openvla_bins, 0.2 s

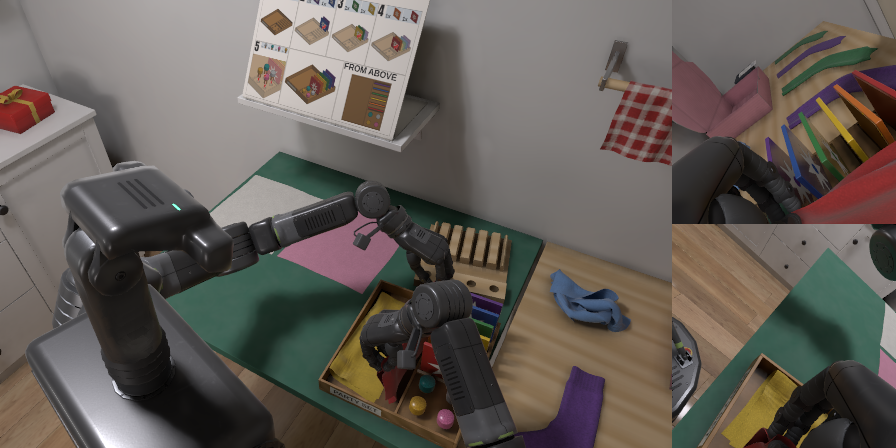R 89 260 969, 13 77 63, -87 -21 44, 0, tips 16 42 122, 21 56 125, 4 58 125, -12 52 122, -27 55 109. L 201 124 1101, 24 79 56, -85 -11 51, 0, tips 17 -44 122, 22 -58 126, 4 -56 125, -12 -51 122, -27 -54 109. Base. Camera 956, -3 -74 -67

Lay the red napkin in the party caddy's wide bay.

128 130 130 128 128 128 0 128 128 128 128 128 128 128 128 128 128 128 128 128 128 128 126 129 131 128 128 128 0 128 128 128 128 128 128 128 128 128 128 128 128 128 128 128 128 128 128
